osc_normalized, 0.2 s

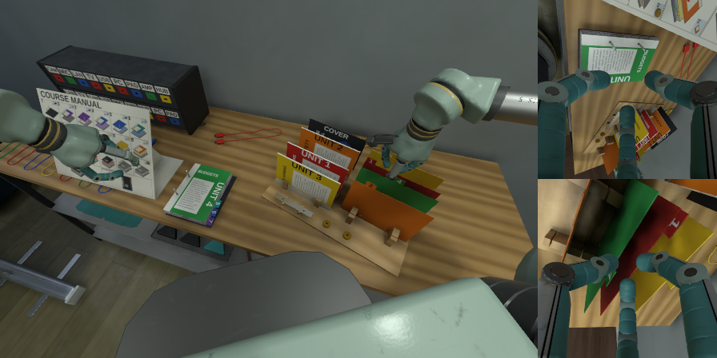R 401 -434 194, 10 -12 -99, 66 -73 16, 22, tips 0 -19 146, 17 9 147, -16 10 146. L 546 254 235, 30 -33 -89, 94 25 23, 40, tips 0 28 147, 24 -14 146, -24 -14 146. Base. Head -13 52. Camera 98 -17 652, 60 -14 -79, -23 -97 0

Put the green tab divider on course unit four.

[-0.005, -0.002, -0.100, 0.007, -0.001, 0.000, 0.69, 0.000, 0.000, 0.000, 0.000, 0.000, 0.000, 0.000, 0.000, 0.000, 0.000, 0.000, 0.000, 0.000, 0.000, 0.000, 0.43, 0.000, 0.000, 0.000, 0.000, 0.000, 0.000, 0.000, 0.000, 0.000, 0.000, 0.000, 0.000, 0.000, 0.000]
